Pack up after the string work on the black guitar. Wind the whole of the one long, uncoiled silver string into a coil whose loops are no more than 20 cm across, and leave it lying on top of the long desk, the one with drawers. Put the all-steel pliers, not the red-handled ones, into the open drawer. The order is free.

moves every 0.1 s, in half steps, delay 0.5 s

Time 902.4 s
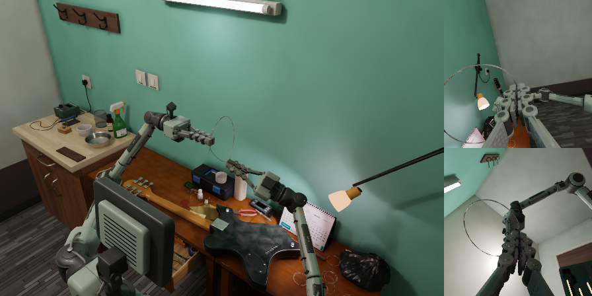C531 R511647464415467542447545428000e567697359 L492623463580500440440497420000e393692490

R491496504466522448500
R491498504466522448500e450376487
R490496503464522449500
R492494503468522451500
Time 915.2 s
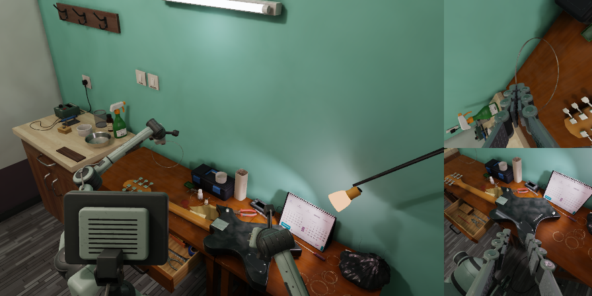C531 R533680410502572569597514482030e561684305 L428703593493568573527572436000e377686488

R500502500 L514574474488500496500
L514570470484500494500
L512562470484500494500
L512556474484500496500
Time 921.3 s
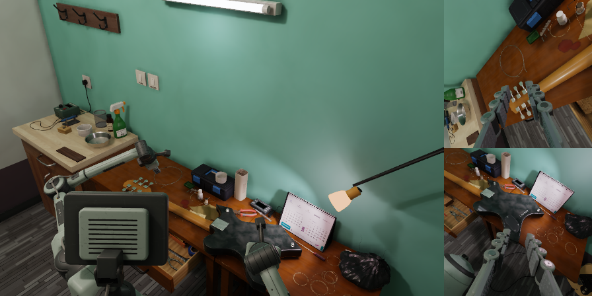C531 R534682405515571569598500480030e559686300 L428706543502576564548556432030e352690479

done
